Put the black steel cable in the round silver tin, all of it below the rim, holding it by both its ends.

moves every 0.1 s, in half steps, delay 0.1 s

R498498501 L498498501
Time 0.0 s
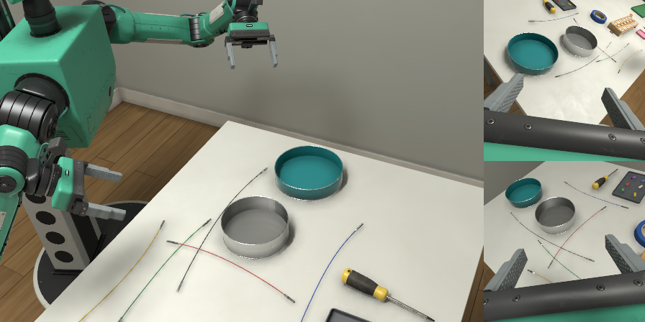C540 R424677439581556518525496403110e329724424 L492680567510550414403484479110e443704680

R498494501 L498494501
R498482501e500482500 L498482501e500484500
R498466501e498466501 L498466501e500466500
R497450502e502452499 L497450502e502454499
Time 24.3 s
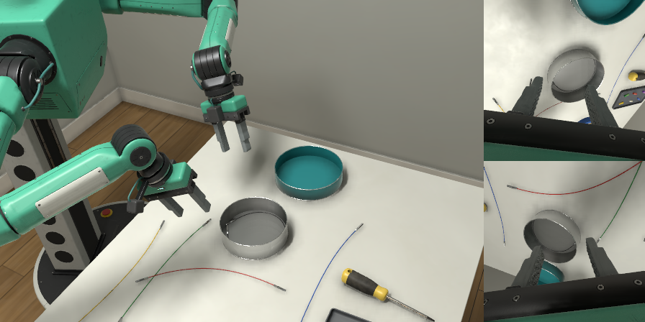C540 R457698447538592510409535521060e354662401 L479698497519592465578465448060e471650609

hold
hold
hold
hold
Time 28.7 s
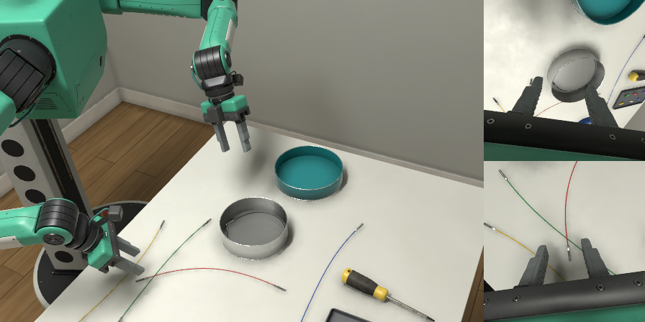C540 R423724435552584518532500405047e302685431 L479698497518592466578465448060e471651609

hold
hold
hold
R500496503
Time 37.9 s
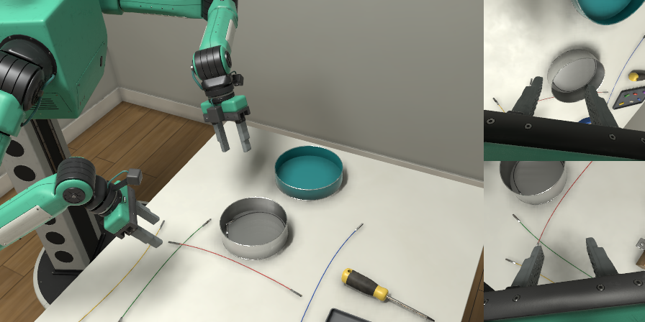C540 R437705438553584511522499402060e324698426 L479698497518592466578465448060e471651609

hold
R498500501
hold
hold
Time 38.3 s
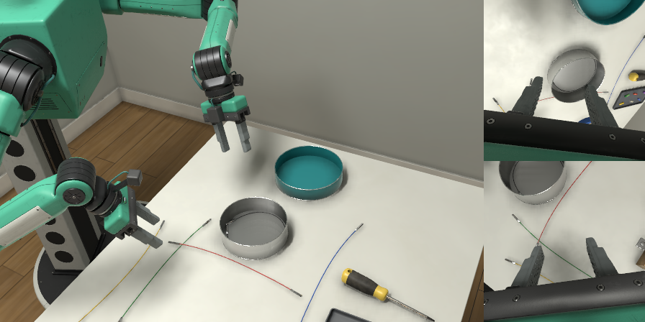C540 R437705438553584511521499402060e324698426 L479698497518592466578465448060e471651609

hold
hold
hold
hold
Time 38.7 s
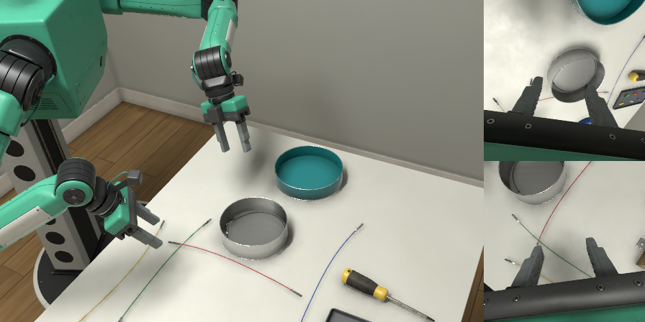C540 R437705438553584511521499402060e324698426 L479698497518592466578465448060e471651609

hold
hold
hold
hold
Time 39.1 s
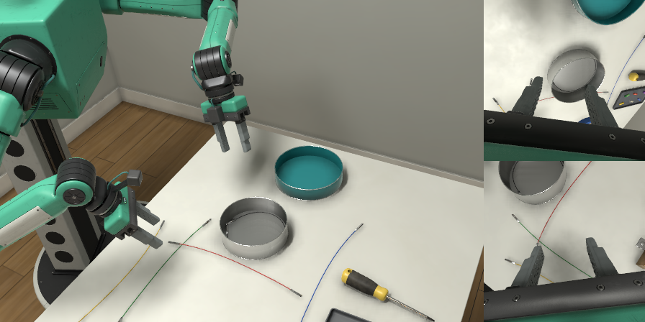C540 R437705438553584511521499402060e324698426 L479698497518592466578465448060e471651609

hold
hold
hold
hold
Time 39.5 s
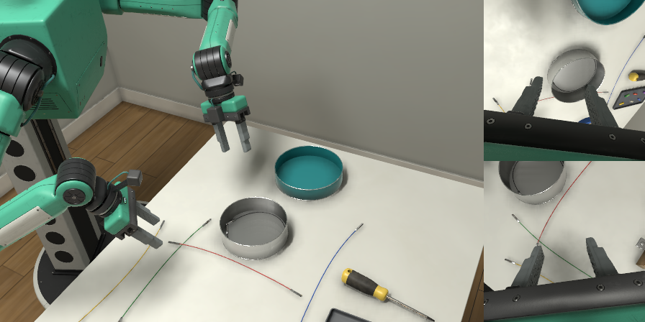C540 R437705438553584511521499402060e324698426 L479698497518592466578465448060e471651609

done
